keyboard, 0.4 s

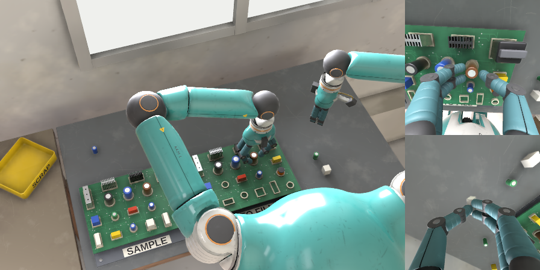R 357 1214 897, -1 100 0, -44 0 -90, 0, tips 0 -8 144, 12 6 145, -12 6 145. L 158 1227 769, -1 100 0, 95 1 31, 23, tips 0 20 144, 12 -21 146, -12 -20 146. Base. Camera 1289, 0 83 56, 100 -1 0

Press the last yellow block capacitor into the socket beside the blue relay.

R> a37 r15 s55 e10 L> a17 r33 w23 e3 z7 thumb 0 1 1
